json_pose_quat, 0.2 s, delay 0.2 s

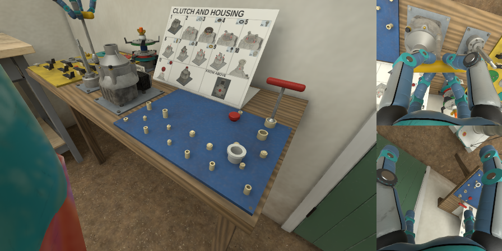R 383 -249 1301, 0 0 -100, 0 100 0, 126, tips 0 -73 123, 72 0 123, 0 72 123, -72 0 123. L 282 642 1058, 0 1 -100, -93 37 0, 18, tips 0 15 122, 16 0 122, 0 -16 122, -16 0 122. Base. Head 47 37. Camera 135 64 1089, 54 58 -61, 73 -68 0
{"right": {"position": [0.383, -0.249, 1.301], "rotation": [0.001, 0.000, -1.000, 0.000], "gripper": 0.126, "thumb": [0.000, -0.073, 0.123], "index": [0.072, 0.000, 0.123], "middle": [0.000, 0.072, 0.123], "ring": [-0.072, 0.000, 0.123]}, "left": {"position": [0.282, 0.642, 1.058], "rotation": [0.005, -0.561, 0.828, 0.006], "gripper": 0.018, "thumb": [0.000, 0.015, 0.122], "index": [0.016, 0.000, 0.122], "middle": [0.000, -0.016, 0.122], "ring": [-0.016, 0.000, 0.122]}, "base": [0.000, 0.000, 0.000], "head": [0.823, 0.653]}

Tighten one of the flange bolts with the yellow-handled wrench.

{"left": {"position": [0.282, 0.642, 1.054], "gripper": 0.004, "thumb": [0.000, -0.002, 0.112], "index": [-0.007, 0.006, 0.108], "middle": [-0.001, 0.005, 0.110], "ring": [0.008, 0.006, 0.107]}, "head": [0.822, 0.652]}
